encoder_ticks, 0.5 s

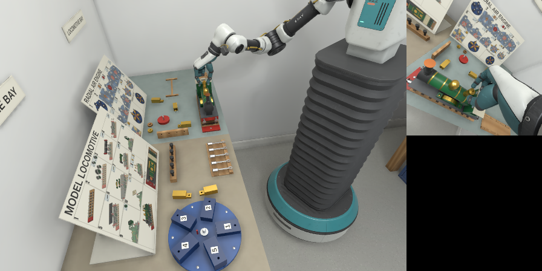R joints 10 40 105 19 -81 37, 472 -462 1008, 0 -1 -100, 87 -49 0, 11, tips 15 28 124, 16 64 125, 7 45 69, -10 41 62, -22 41 56. Torso joints 449. Base. Camera 1020 343 1553, -40 -62 -67, -80 59 -8
2157,2499,3242,2265,1121,2468,11,15,28,124,16,64,125,7,45,69,-10,41,62,-22,41,56,449,0,0,2048

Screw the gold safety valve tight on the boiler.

2157,2500,3242,2265,1121,2468,0,10,45,123,23,47,122,7,45,68,-10,41,62,-21,41,56,449,0,0,2048
